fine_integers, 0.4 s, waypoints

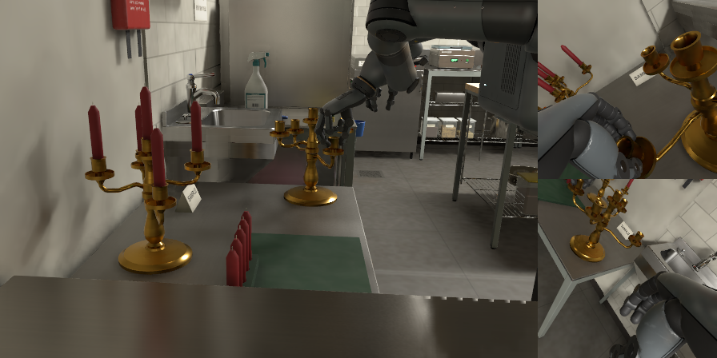R 266 -649 1025, 0 -1 -100, 91 42 -1, 38, tips 17 19 123, 26 74 125, 6 74 124, -13 40 66. L 443 -209 1002, 1 -1 -100, -98 -21 -1, 21, tips 17 -28 123, 25 -66 124, 6 -65 124, -13 -40 63. Base. Camera 510 1035 1280, 8 -95 -30, -100 -8 1
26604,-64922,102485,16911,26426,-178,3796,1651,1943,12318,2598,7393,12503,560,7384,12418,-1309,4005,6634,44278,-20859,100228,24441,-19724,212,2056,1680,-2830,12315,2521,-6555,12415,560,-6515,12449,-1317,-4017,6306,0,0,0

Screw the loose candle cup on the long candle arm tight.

26605,-64874,102515,16911,26425,-180,3814,1522,1879,12321,2600,7388,12505,560,7379,12411,-1334,4077,6640,44375,-20941,100366,23693,-20611,201,556,1779,-3979,12035,2469,-5883,12285,560,-5815,12253,-1320,-4018,5899,-13,0,-3
